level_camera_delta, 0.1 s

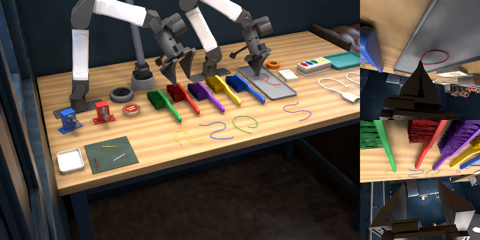R -6 682 1338, 51 73 -46, 69 -3 72, 72. L 325 769 1558, 35 82 -45, 79 0 62, 0. Camera 1647, -1 54 84, 100 2 0

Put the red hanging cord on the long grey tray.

R487483498492479495503 L500502499501500500500
